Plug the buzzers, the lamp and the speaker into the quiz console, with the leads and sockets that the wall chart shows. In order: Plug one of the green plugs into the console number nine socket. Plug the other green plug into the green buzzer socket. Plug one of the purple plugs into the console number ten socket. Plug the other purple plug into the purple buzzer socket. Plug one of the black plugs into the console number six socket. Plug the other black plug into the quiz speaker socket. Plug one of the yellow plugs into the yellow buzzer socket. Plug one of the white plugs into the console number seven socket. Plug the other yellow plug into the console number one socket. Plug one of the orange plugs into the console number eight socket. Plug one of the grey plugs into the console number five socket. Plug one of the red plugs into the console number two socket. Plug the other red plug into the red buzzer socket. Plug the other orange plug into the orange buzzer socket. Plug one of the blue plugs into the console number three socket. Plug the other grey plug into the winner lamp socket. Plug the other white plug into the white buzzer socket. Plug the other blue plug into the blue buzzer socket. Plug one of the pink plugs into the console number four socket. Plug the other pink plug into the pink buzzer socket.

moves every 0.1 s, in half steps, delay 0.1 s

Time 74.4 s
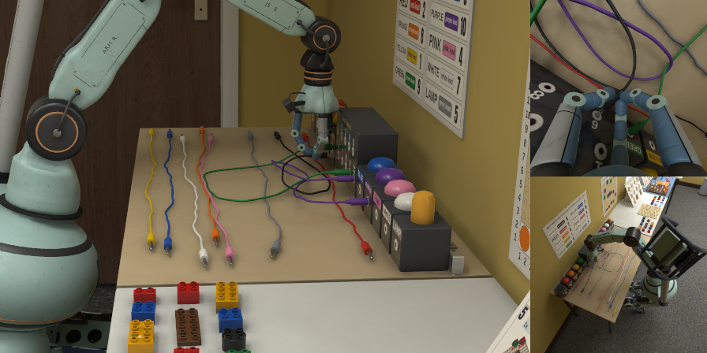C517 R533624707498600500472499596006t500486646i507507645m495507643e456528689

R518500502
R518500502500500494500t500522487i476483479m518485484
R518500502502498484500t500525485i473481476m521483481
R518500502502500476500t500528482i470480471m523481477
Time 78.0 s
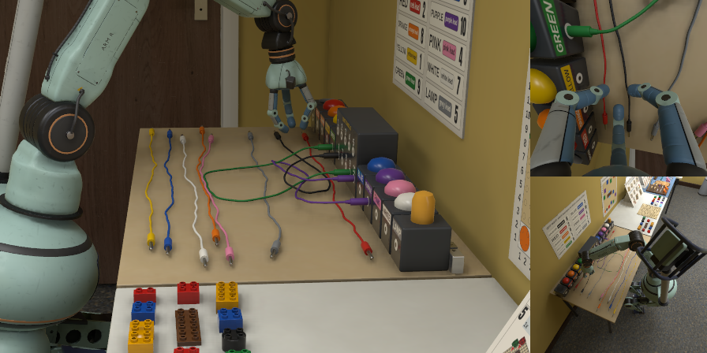C517 R522618746517598501410516540031t500476647i520512647m480511647e446524698

R486506561494462508500
R486506561496462507500
R486506561496464507500
R485506559497464508500
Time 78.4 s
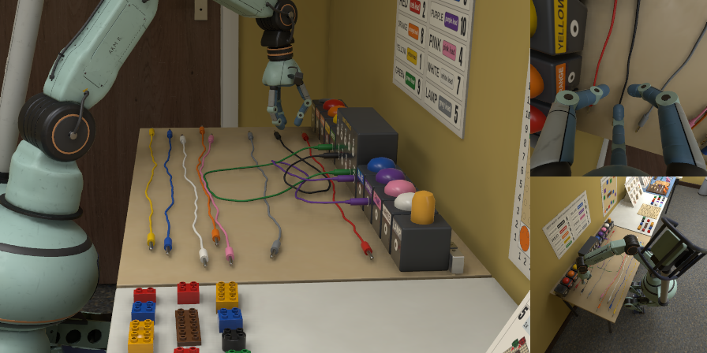C517 R518620761511599500401511509031t500476647i520512647m480511647e450529705

R486506561497464508500
R489506552497468508500
R489504544498472507500
R492504530498480504500
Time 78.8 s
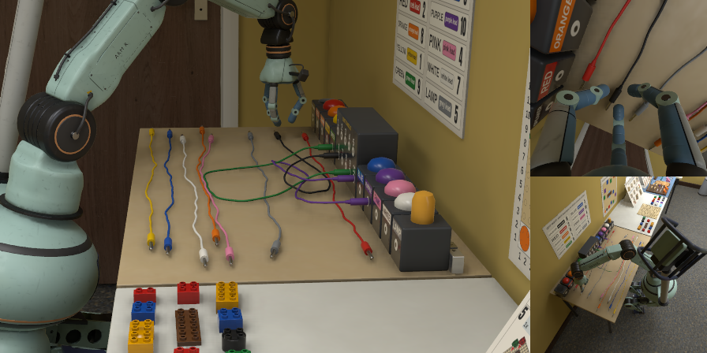C517 R515621773505600499401505484031t500476647i520512647m480511647e453535713

R494502520500488503500
R498500510
R500500503
hold
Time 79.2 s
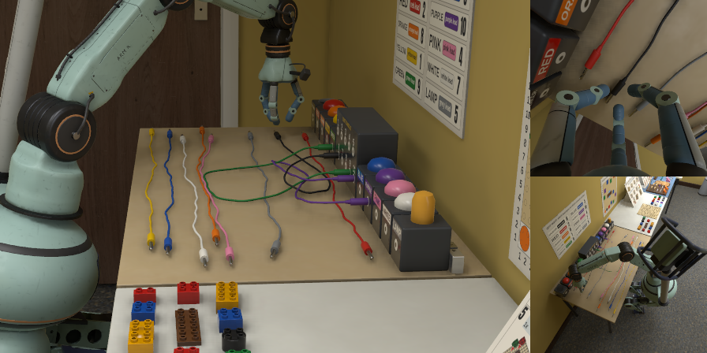C517 R514621776503600499403503476031t500476647i520512647m480511647e455537716

hold
R497510500
R493522498500498500500
R490532498
R492536500501498499500
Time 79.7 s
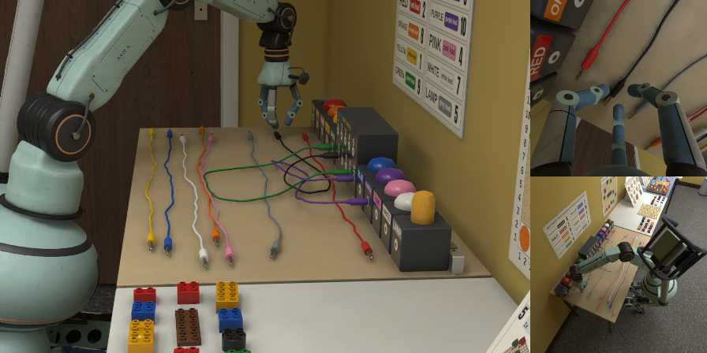C517 R513624776503600499403503475031t500476647i520512647m480511647e455537716

R494534500
R499528499
R501522499
R500514500
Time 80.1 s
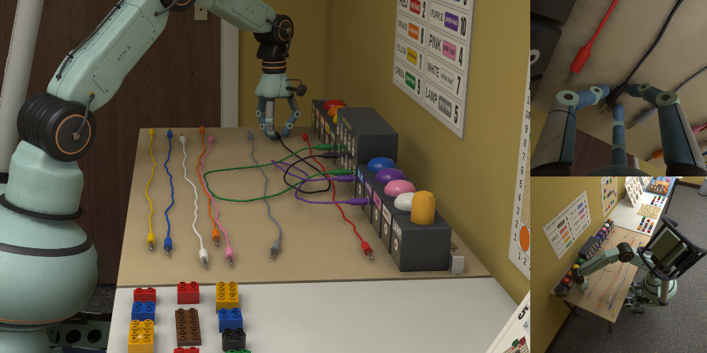C517 R512631776504600500403503475031t500476647i520512647m480511646e455538716

hold
Rm499501501
Rm498501501
hold
Rt500505500i496498500m503499501
hold
Rt500505500
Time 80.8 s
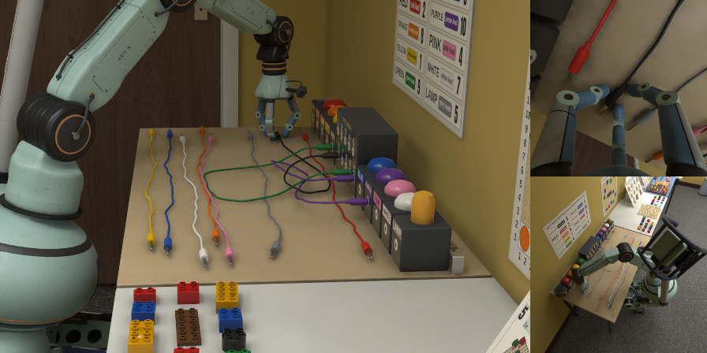C517 R512631776503600500403503475030t500476647i520512646m481511646e455538716

Rt500505500i496498500m504498500
Rt500505500i496498500
Rt500505500m503498500
R501508499t500501499i500499500m500499500
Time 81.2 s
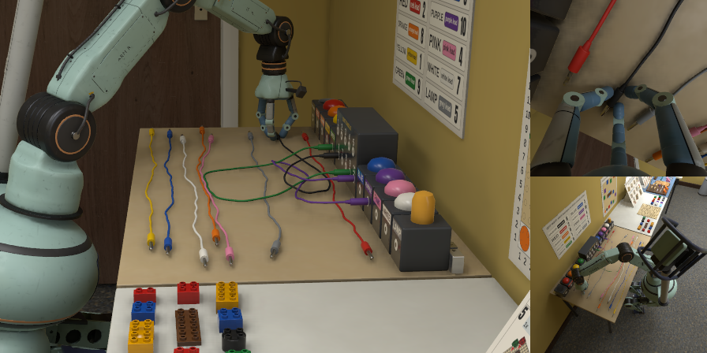C517 R512631776503600500403503475020t500483647i516509646m484509646e455538716

Rt500512493i486491492m514492492
Rt500523486i473484480m527484481
Rt500530480i466479471m533480472
Ri470479473m524482479
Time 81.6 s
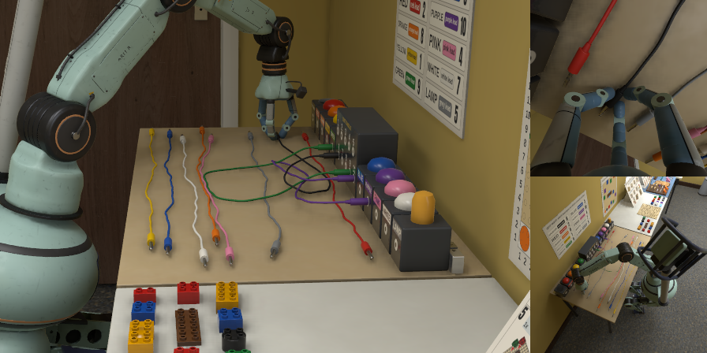C517 R512632776504600500403503475014t500485646i513509645m489508644e455538716

Ri474478475m519482482
Rt500528482i475477476m518481482
hold
hold
R500488503t500528481i476476475m517480482
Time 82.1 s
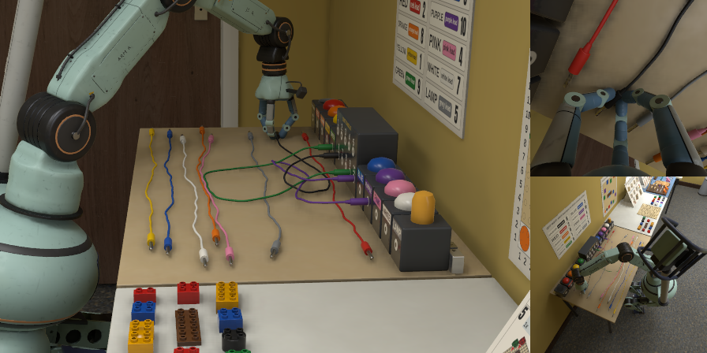C517 R513632776504600500403504475008t500486645i508509643m496508642e455538716

R501474507
R501468510500510500500i478477478m514481485
R501472510501524501500t500523487i485480486m507485492
R501474510501532501500i486480486m506485493
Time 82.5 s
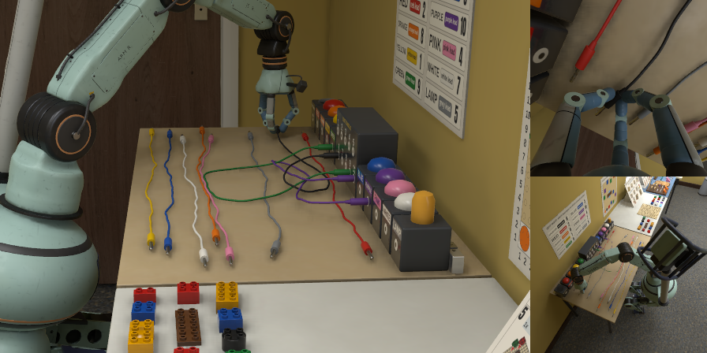C517 R513628777504600500403504476007t500486645i508509643m496507642e455538716

R501476510501536501500t500524486m505485493
R501476513501536501500t500524485i486480486
R501476513501536501500
R501478516503538503500t501525484i486480486m505485493
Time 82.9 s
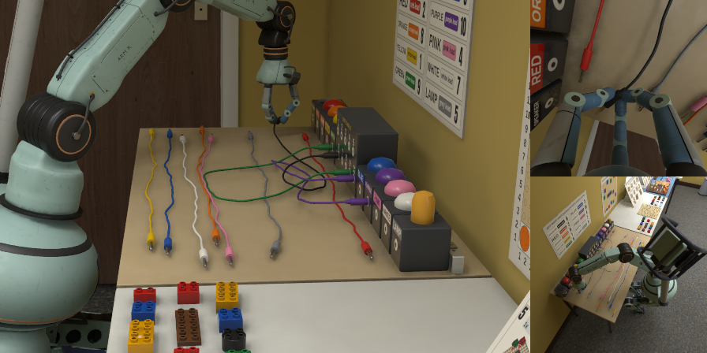C517 R513622779503600500400503503008t500485646i509508644m495507642e455539717

R500480517503538503500
R500482520501538501500t501526483i487479486m504485494
R500484523501538501500
R501488524501538501500
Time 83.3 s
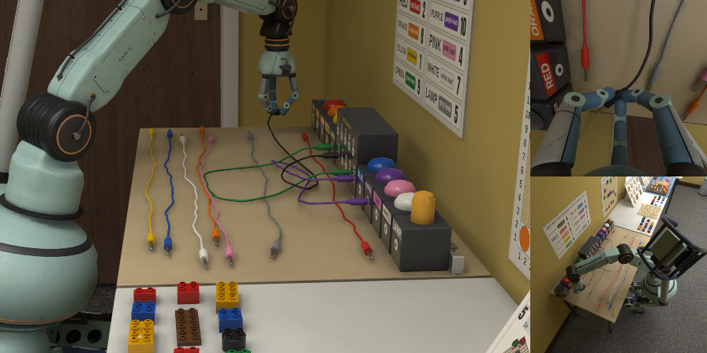C517 R513618783501600501404501528008t500485646i509508644m495506642e455540719

R501492524501536501500t501527482m503485494
R499496525503536503500
R501498527503538503500t501528482i487479486m501485495
R505502526501538501500
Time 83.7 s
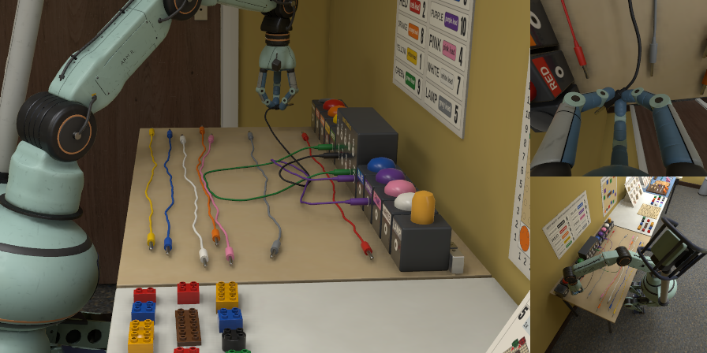C517 R513616788500600502415499553008t500485646i509508644m495506642e456544722

R509508524500538503500
R512512521500536503500t501527482i488478487m500485496
R515514516501538501500
R515516513501538501500t501528482
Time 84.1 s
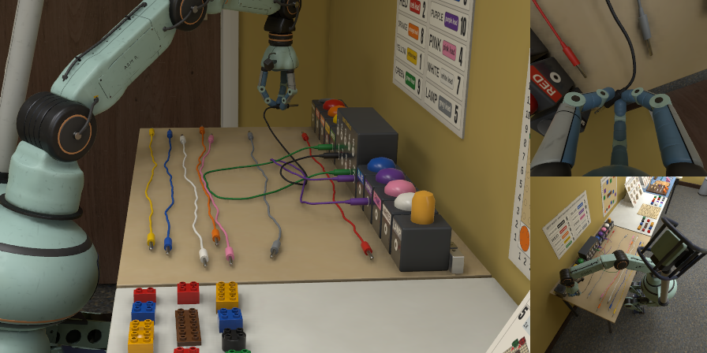C517 R514617794499600502437497578008t500485646i509508644m494506642e459550727

R517518512501536504500t501528481m499485496
R518518510501532504500
R515518507501526501500
R515518505500516500500
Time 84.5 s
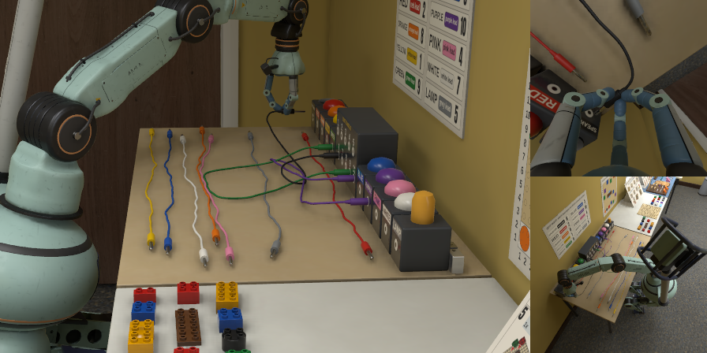C517 R518621796497600504460495591008t500485646i509508644m494506643e462557730

R515516505
R511512503
hold
Rt501528482m499484496
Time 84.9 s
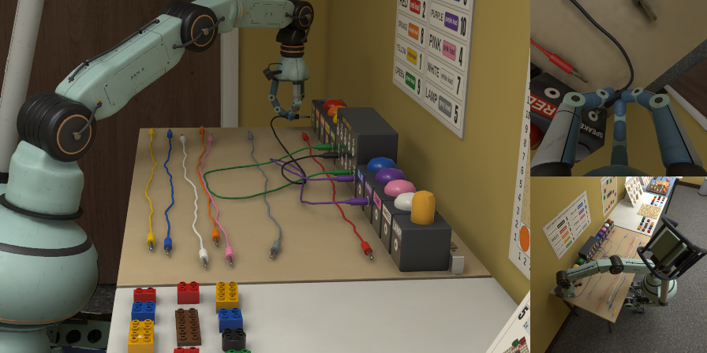C517 R521624797497600504466496594008t500485646i509508644m494506643e464562731

R500500500t501528482
Rt501528481i488479486
Rt501528481
R501502501497500497500t501528481
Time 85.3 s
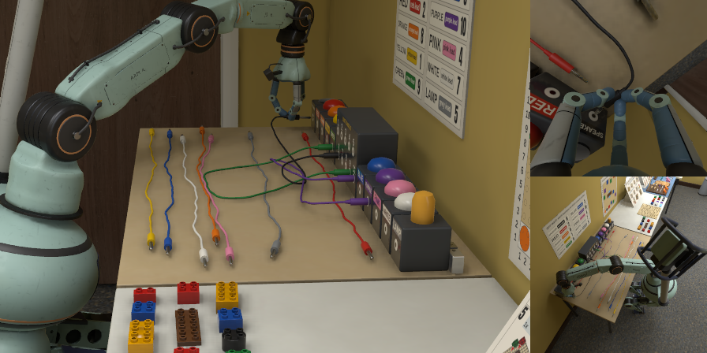C517 R521624797497600504466495594008t500485646i509508644m494506643e464562731

R503504503494502494500t501528481
R506504506493502493500t501528481
R513502505t501528481
R513500502t501528481i488479487
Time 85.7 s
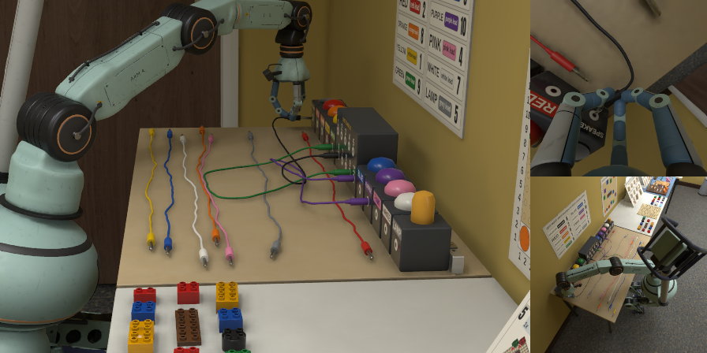C517 R522625798501600501467500594008t500485646i509508644m494506643e464564733

R508500500t501528482
Rt501527482
Rt501528481
Rt501528481m499485496
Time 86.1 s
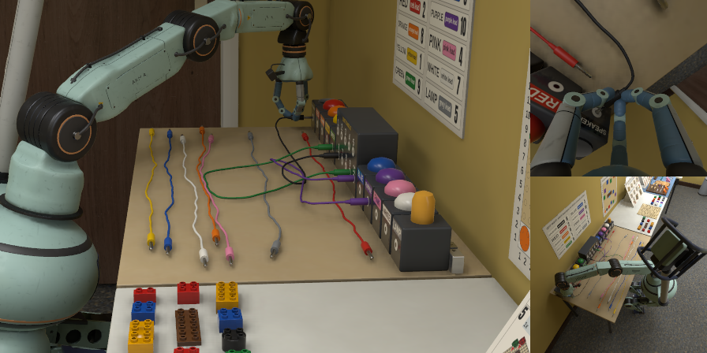C517 R524625798501600500467500594008t500485646i509508644m494506643e465567734

R503500500t501528481
R508500500t502528481
R516502502t502528481
R518502502500500497500t502528481
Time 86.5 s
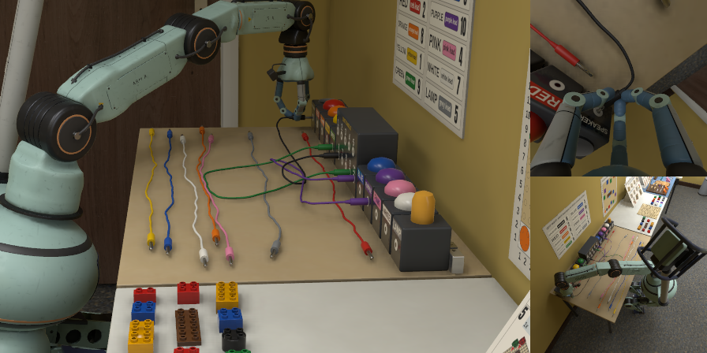C517 R525624798501600500467500594008t500485645i509508644m494506643e465569735

R518500502502500490500t502528480i486478485m500483495
R517502500502500482500t502531478i483476481m504482492
R517500500503500475500t502531478i479475478m506480490
R520500500503500472500t502531477i478474476m508479489
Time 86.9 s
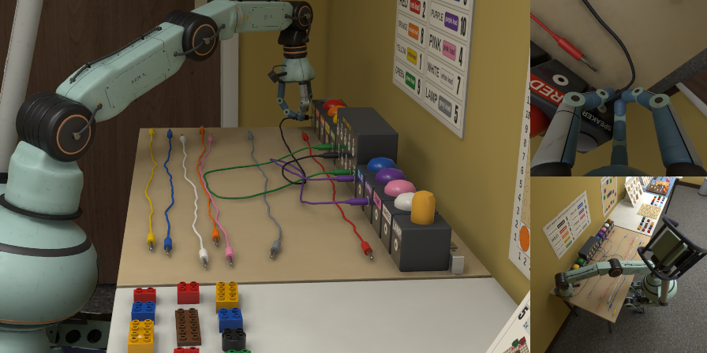C517 R527625798510600501467503594008t500485645i509508644m494506643e464567734

R523500503502500473500t500528481i471481474m524483476
R523500503502500476500
R518500502503500480500
R508500500503498486500
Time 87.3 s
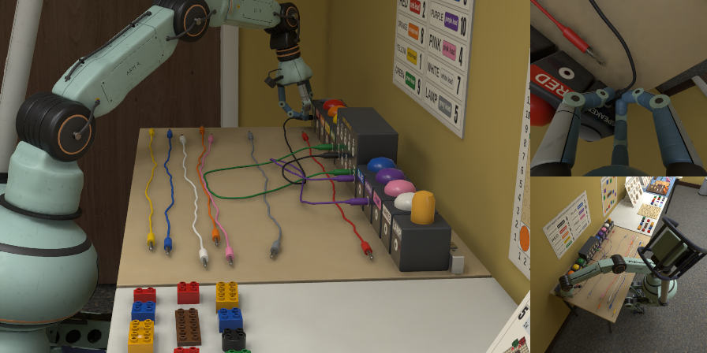C517 R530625799526597502468507595007t500485645i508509643m497507642e460556731

R500500500
R500500500500500497500
hold
Rt500528482i474480476
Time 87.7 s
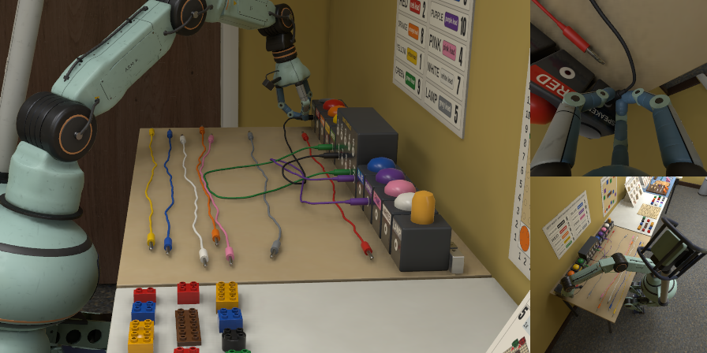C517 R530625799530595502468507595007t500486645i508509643m497507642e458552730

hold
Rt500521489i480485485m516487485
R500500500t500506497i494495496m505496496
R499500501502500496500t500499500i501500500m499501500
R497500503500500494500t500497499i503502500m497502500
R496500504500500494500t500495500i504503501m494504501
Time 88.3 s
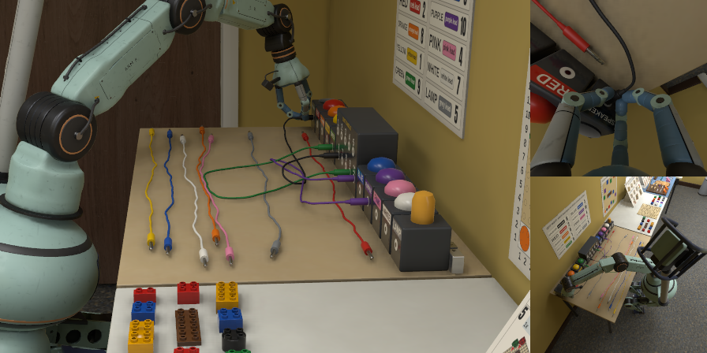C517 R529625799531595503469508595010t500483646i509510643m496508642e457551729

R494502503502500493500t500494500i508502502m489504502
R491498503502498493500t500493501i508501503m488503504
R487486501t500496501i507500502m490501503
R479474498499498499500t500499500m494501502
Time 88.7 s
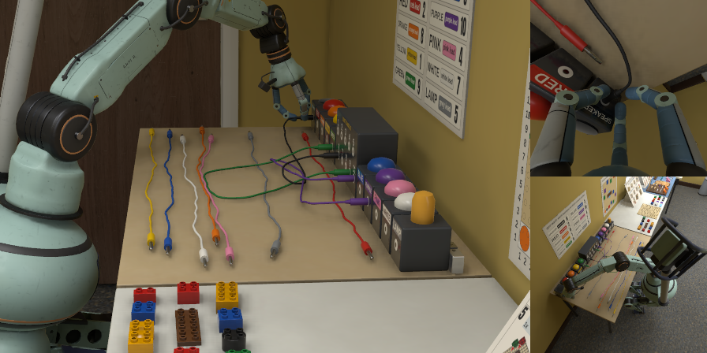C517 R528624799536593504468508594026t500476646i517511645m485511645e456549729

R465466495494488503500t500501500i503500501m496500501
R451466492491478505500
R438476490489470508500
R428486486487466507500
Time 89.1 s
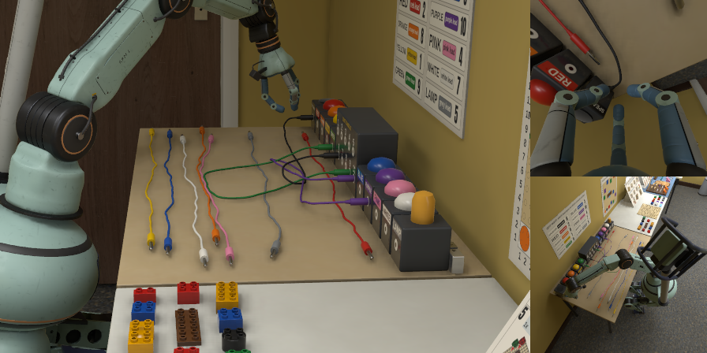C517 R519618798533594504458512590030t500476646i520511646m480511646e452543726

R423494486487466507500
R423502486489466508500
R423506486487466510500
R424504484489466508500
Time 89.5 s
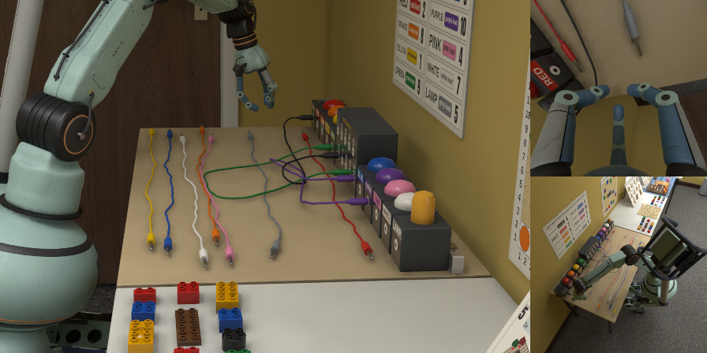C517 R504617795529596503438516577031t500476646i520511647m480511646e445534721

R423504486490466510500
R424506484490466510500
R423506486490464510500
R424504484491464508500
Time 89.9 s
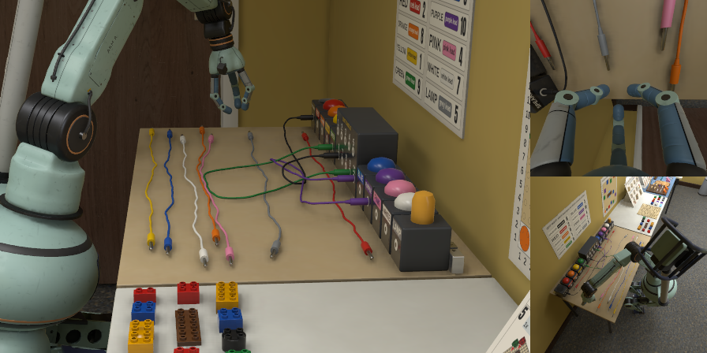C517 R486618791522598502417517554031t500476646i520511647m480511646e439528716

R424504484491466508500
R424506484491466508500
R424506484493464510500
R423506486493464510500
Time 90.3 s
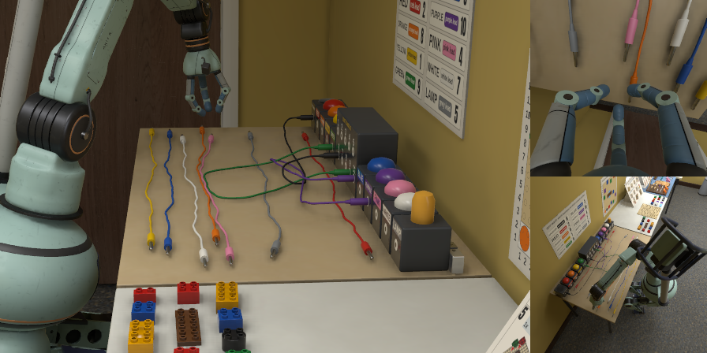C517 R469619788516599501405515528031t500476646i520511647m480511646e435524712

R423506486494466508500
R424504484496464510500
R424504484496464510500
R427506484496466510500
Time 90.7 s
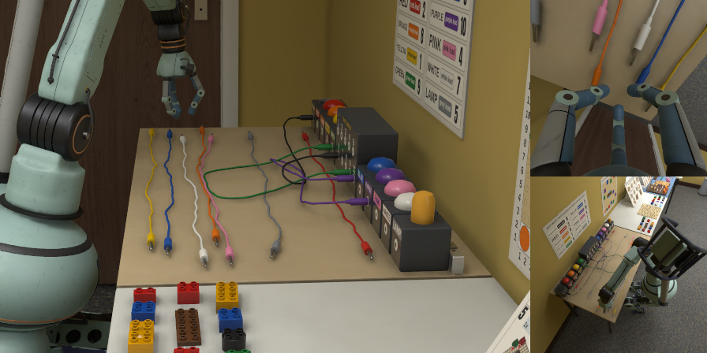C517 R452620784510600501400510501031t500476646i520511647m480511646e431521708

R435506487496470507500
R447504488496474507500
R462502492498482507500
R477500497498490504500
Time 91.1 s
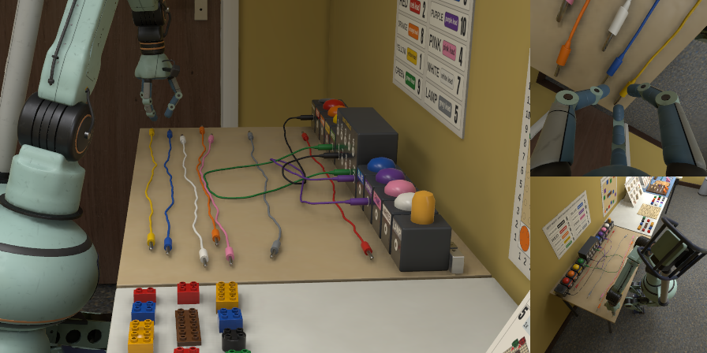C517 R438621781505600499402505480031t500476646i520511647m480511646e428519705

R490500498
hold
R500500500501500501500
hold
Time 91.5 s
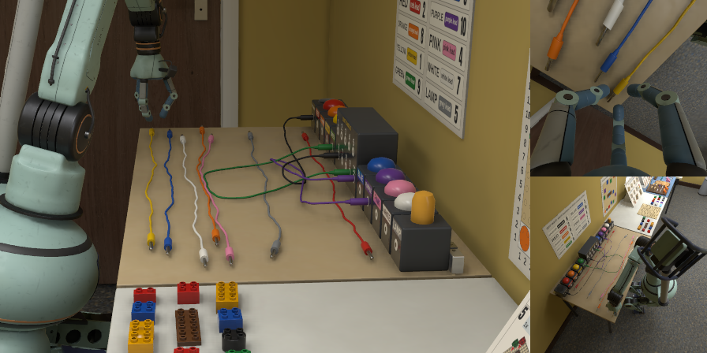C517 R436622781504600499403504477031t500476646i520511647m480511646e427519705

hold
R497510497
R494520494
R492530491
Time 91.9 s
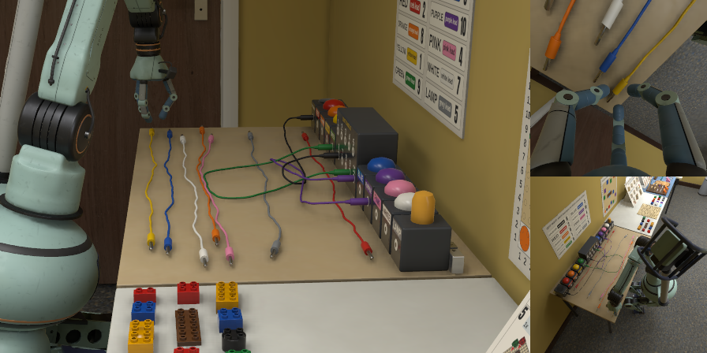C517 R436623781503600500403503477031t500476646i520511647m480511646e428519705

R492536491500502500500
R494534494
R499530499
R500522500
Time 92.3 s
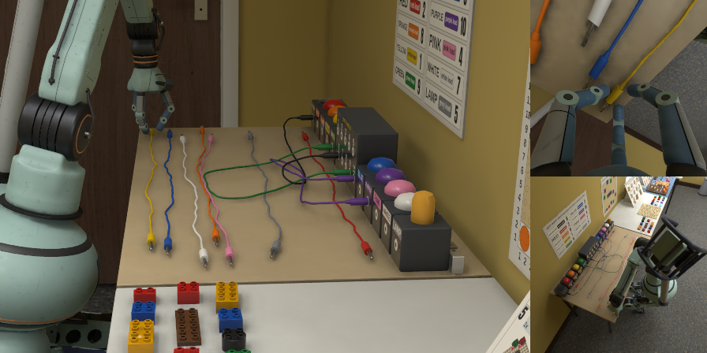C517 R435630779503600500403503478031t500476646i520511647m480511646e428520707

R500512500
R499508499i500501500
Rm499501501
R500508500499500499500
hold
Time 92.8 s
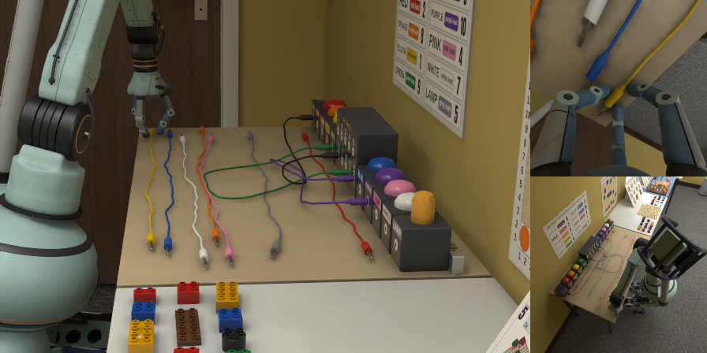C517 R434632779503600500403503478030t500476646i520511646m480511646e428520708

Ri500502501
Rt500504500i497499501m502499501
Rm503499501
Rt500504501i496499501
Rt500504500i495498500m504499500
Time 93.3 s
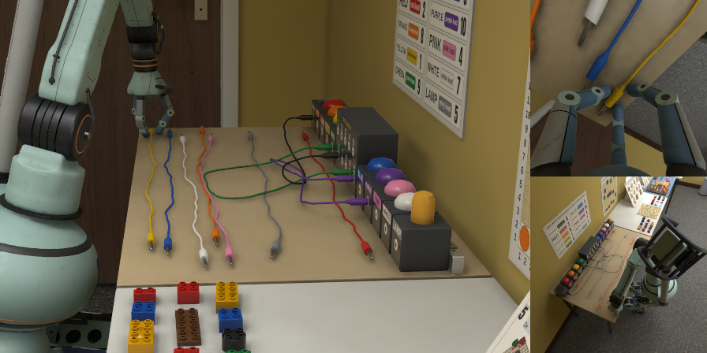C517 R434632779503600500403503478029t500478646i520511646m481511646e428520708

Rt500505500m504498500
Rt500505500i496498500
Rt500503500i496498500m503498501
Rt500505498i494497498m505497498
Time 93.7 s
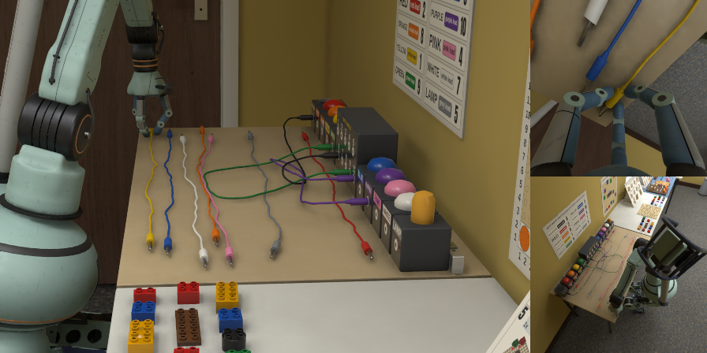C517 R434632779503600499403503478019t500483647i516509646m485509646e428520708

Rt500517491i480489488m519489488
Rt500527483i469482476m530482476
Rt500529479i468480471m530481473
Rt500530480i471479473m522481480
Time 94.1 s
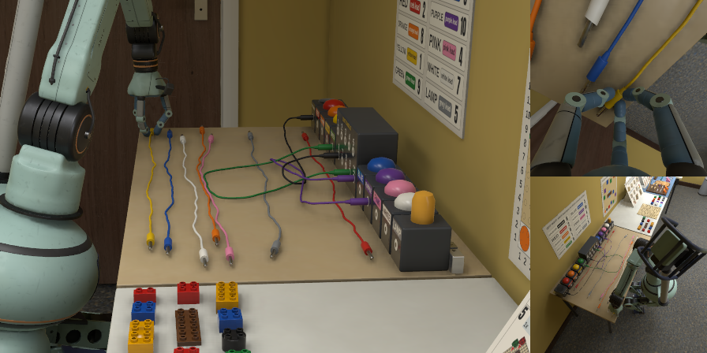C517 R435632779504600500403504478009t500486646i510508645m494507642e428520708

Rt500529481i472478474m519480481
Rt500528482i473477474m518479481
hold
R501502499
R513496499
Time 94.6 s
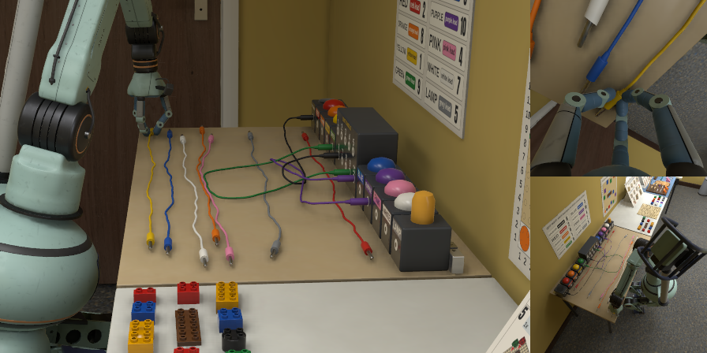C517 R435632779504600500403504478007t500486645i509508644m496508642e428520708

R530488499500502500500t500528481i474477474m517478481
R548478501500512500500i477478477m514479484
R562468501501522501500t500523486i483481484m507482491
R574462502501532501500t500522487i484481485m506483492
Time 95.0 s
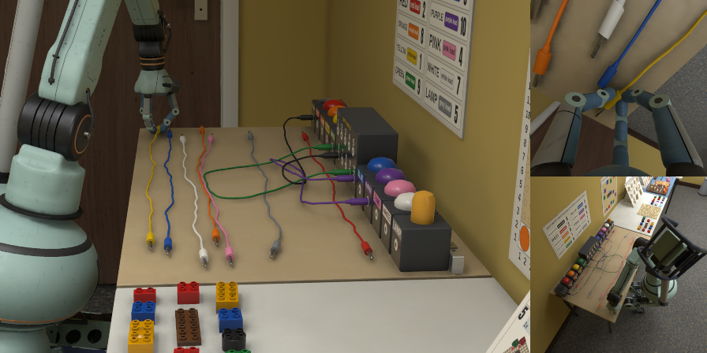C517 R440630779504600499402504481007t500486645i508508644m496508642e429520707

R579460502500536500500t501524485m506482492
R581460503500538500500t500523487i478485482m517486485
R582460502500538500500t500525485i475483479m520484482
R582462499500538500500i476483480m519484483
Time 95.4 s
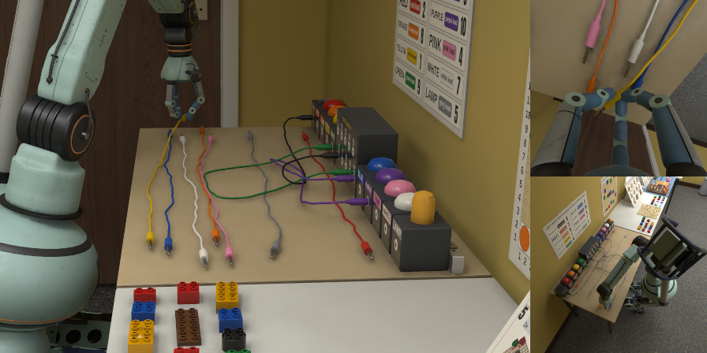C517 R457621780502600499400502507007t500486646i509508644m496507642e432521706

R582462496501538499500i476482479m519483482
R582468485501538499500i477483480m518484483
R581476472500536500500t500522488i480485484m515486487
R576486458500536500500t500521488m514486487
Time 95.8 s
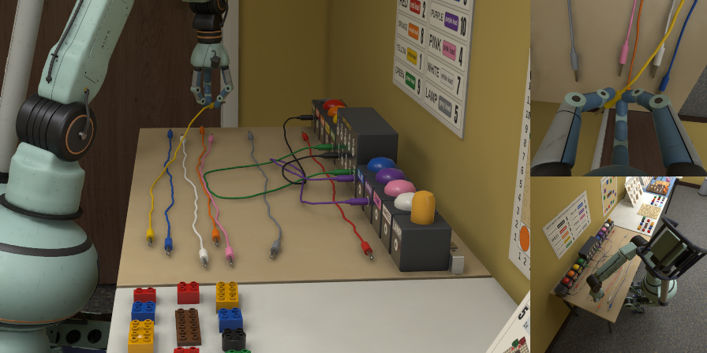C517 R475613778502600500406502535007t500486645i508508644m496508642e436522706

R569494448500536500500t500522487i479484483m516485486
R565502441500538500500t500521488i480485484m515486487
R562506435500538500500
R561508431500538500500
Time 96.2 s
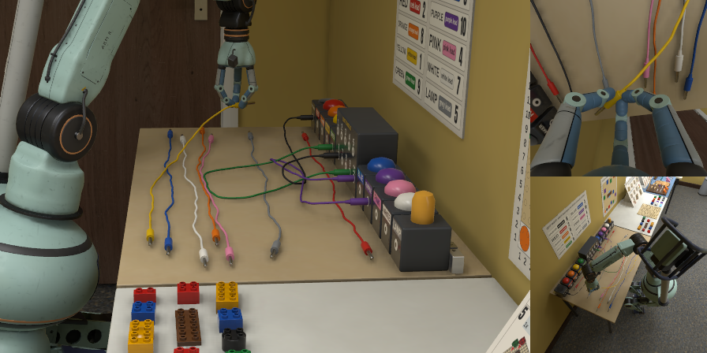C517 R489611770501600500417501556007t500486646i508509644m496508642e440522703

R559508435500536500500
R564512436500538500500
R566518442500538500500
R570524452499536499500
